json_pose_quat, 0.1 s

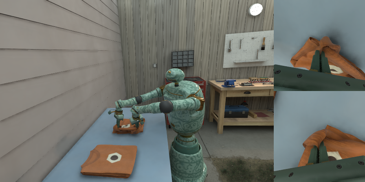R 675 -120 81, 18 1 -98, 16 -99 2, 3. L 517 -29 82, -15 -39 -91, 99 -3 -16, 2. Base. Camera 887 1089 723, -32 -91 -25, -93 35 -7
{"right": {"position": [0.675, -0.120, 0.081], "rotation": [0.003, 0.993, 0.079, 0.089], "gripper": 0.003}, "left": {"position": [0.517, -0.029, 0.082], "rotation": [0.085, 0.689, 0.692, -0.197], "gripper": 0.002}, "base": [0.000, 0.000, 0.000]}

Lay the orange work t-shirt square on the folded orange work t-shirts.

{"right": {"position": [0.680, -0.116, 0.081], "rotation": [0.005, 0.994, 0.010, 0.106], "gripper": 0.000}, "left": {"position": [0.518, -0.022, 0.080], "rotation": [0.089, 0.657, 0.714, -0.227], "gripper": 0.000}}
